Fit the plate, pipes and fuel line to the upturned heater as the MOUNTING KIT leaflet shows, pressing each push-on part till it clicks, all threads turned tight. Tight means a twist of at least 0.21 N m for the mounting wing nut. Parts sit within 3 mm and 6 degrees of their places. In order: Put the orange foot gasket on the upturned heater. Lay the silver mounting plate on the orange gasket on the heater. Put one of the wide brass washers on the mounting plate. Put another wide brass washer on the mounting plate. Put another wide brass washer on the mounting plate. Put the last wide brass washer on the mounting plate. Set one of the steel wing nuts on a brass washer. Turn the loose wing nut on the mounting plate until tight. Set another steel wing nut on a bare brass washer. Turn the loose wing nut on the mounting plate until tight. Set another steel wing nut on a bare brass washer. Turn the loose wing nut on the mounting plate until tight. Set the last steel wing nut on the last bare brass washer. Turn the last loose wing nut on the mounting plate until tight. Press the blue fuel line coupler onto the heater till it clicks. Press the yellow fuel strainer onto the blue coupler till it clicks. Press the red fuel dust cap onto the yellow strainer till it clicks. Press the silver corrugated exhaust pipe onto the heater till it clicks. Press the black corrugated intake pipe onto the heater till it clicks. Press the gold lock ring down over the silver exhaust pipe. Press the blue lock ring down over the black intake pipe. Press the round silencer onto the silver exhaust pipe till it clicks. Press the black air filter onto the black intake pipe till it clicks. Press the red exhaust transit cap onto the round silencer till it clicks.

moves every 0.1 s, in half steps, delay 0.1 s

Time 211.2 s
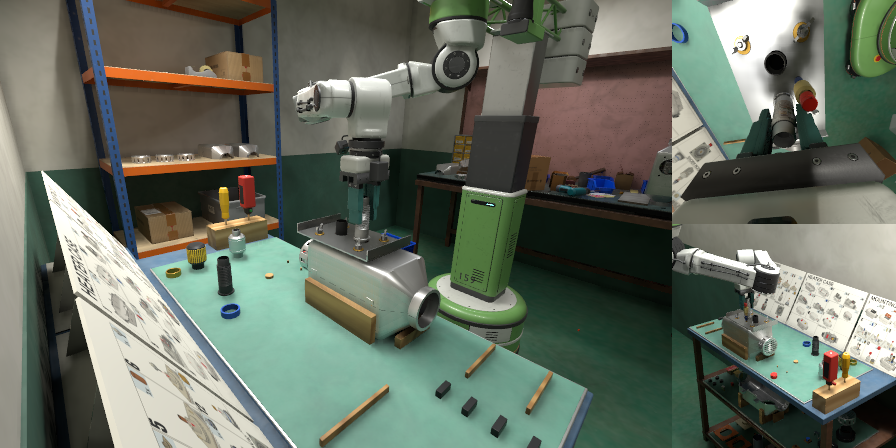C518 R514550413500600500574500567043e485490491

hold
hold
R500484500
R500454500
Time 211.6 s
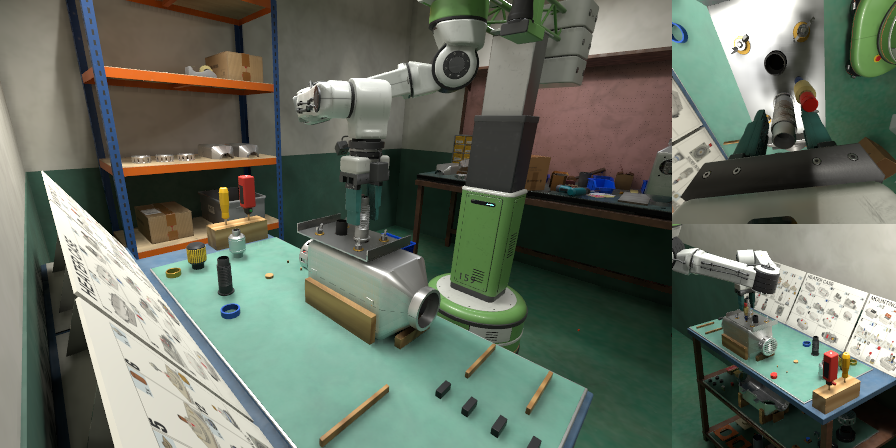C518 R514549413500600500574500567046e485489491

R500422500e492466496
R496400502
R474418505
R435468511
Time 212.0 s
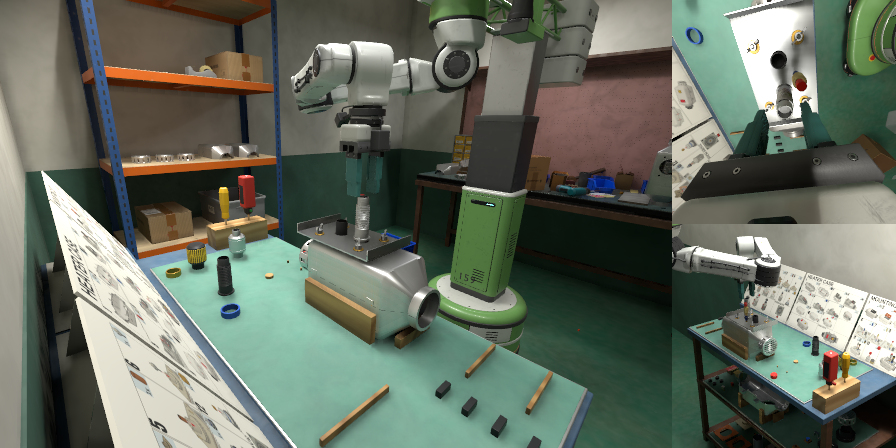C518 R512532414500600500574500567046e483480491

R405516516
R397544519
R397556517
R397560517
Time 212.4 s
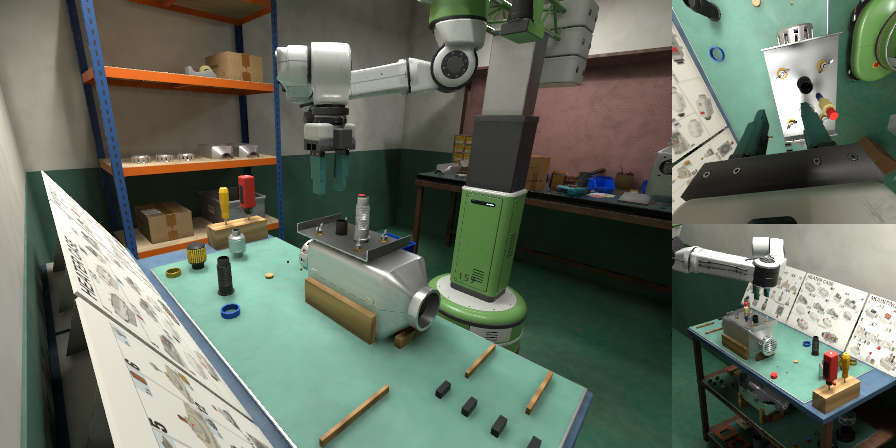C518 R491539417501600500574500567046e484482499

R397560517
R399560517
R399560517
R397560517
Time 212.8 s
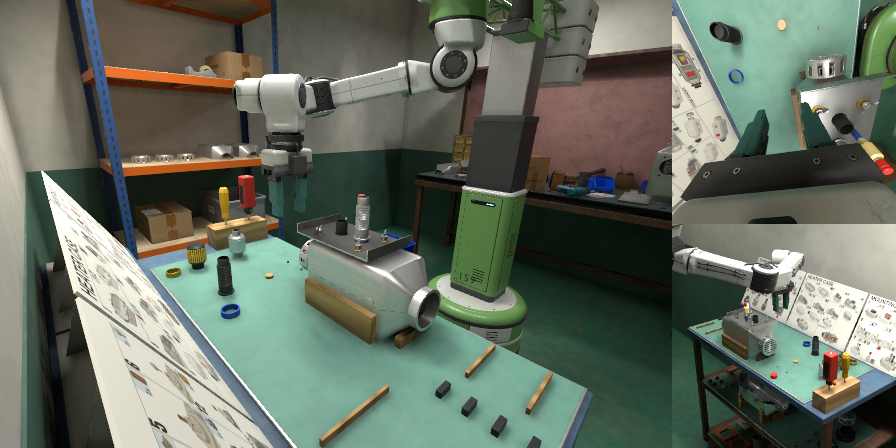C518 R469551421501600500574499567046e486487501

R397562517
R397560515
R399558515
R401558516
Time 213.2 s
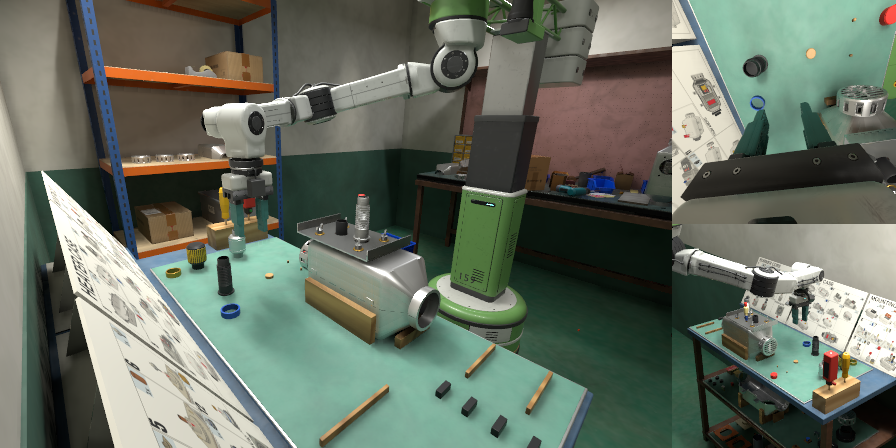C518 R447564425501600500574499567046e486491496

R417554512
R446550508
R470536503
R488516499
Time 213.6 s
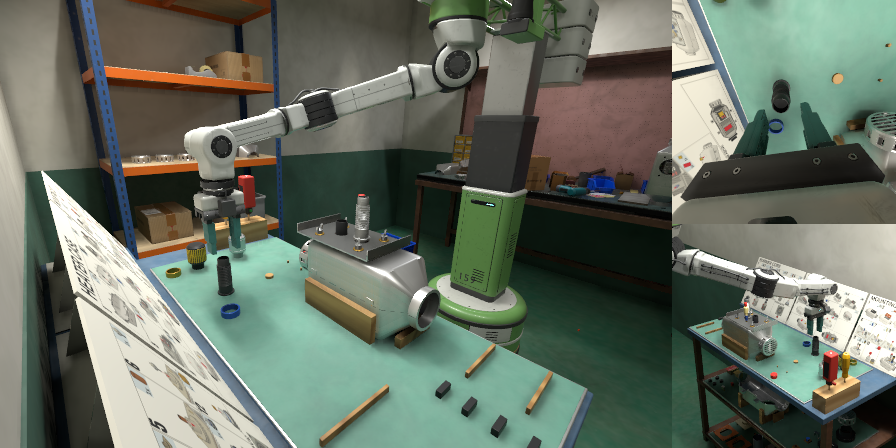C518 R434575427501600500574499567046e487495487

hold
hold
R500500500
R500510500
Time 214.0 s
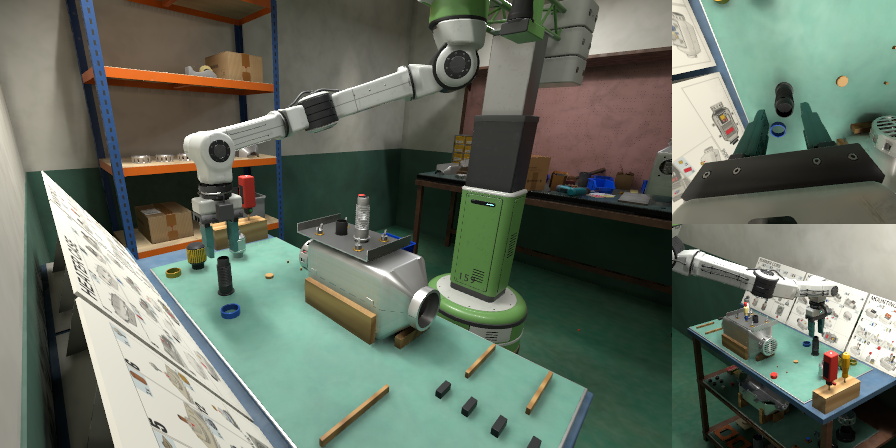C518 R434575427500600500574500567046e487495487

R502530502
R502546502
R500552500
R500548500
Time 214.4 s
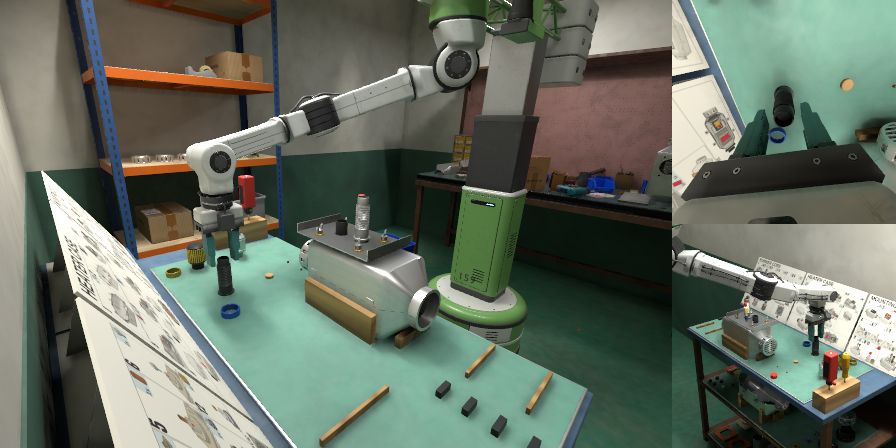C518 R434583427500600500574500567046e488499484

R500538500
R500524500
hold
R500502500
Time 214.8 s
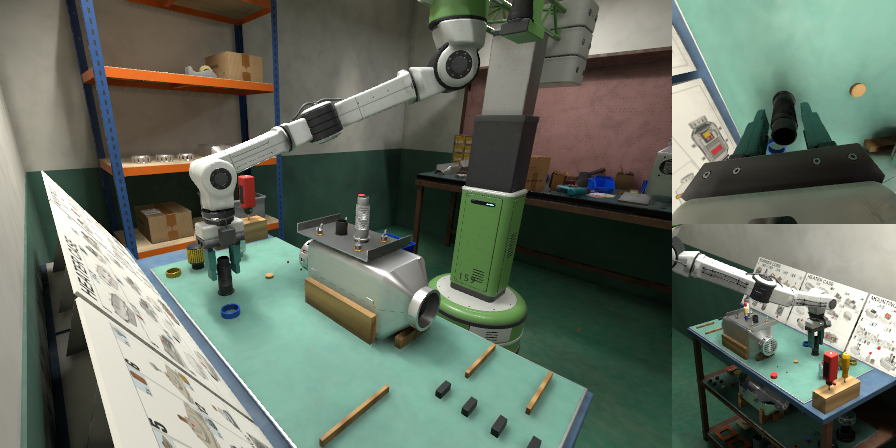C518 R434589427500600500574500567046e490502481

hold
hold
R500498500500502500460
R500498502500502500460
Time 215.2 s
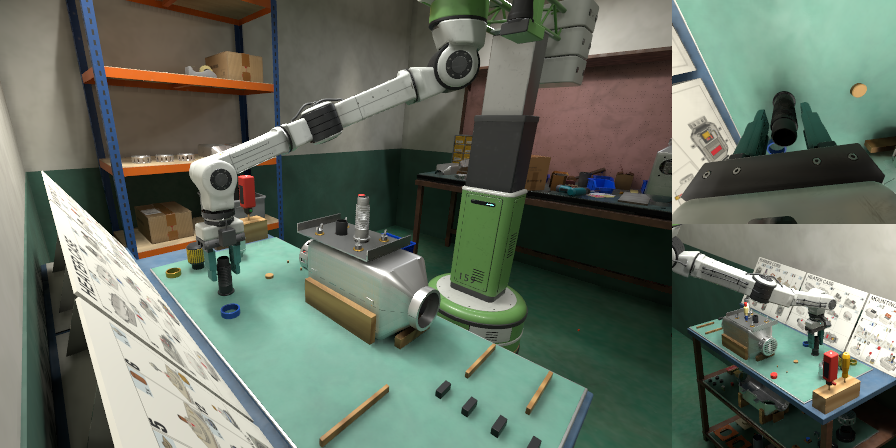C518 R434589427500600500574500567046e490502481

R500498500500500500460
hold
R500500500500500500460
hold
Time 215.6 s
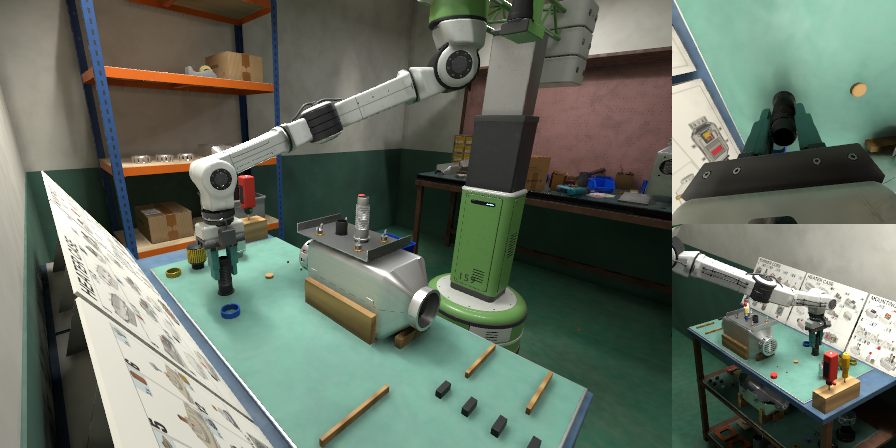C518 R434589427500600500574500567031e490502481

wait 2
R500492500
R500480500
R506460500
R514440501
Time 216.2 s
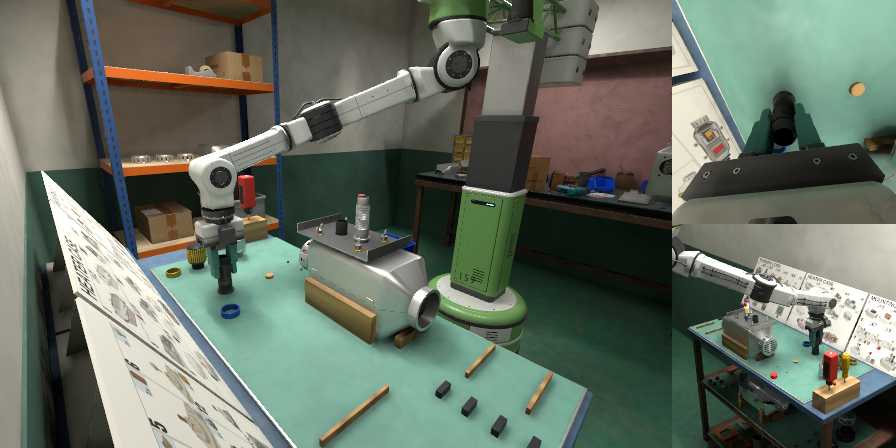C518 R434587427500600500574500567031e489500484

R532422499
R556408499
R574402499e493466566
R578400500
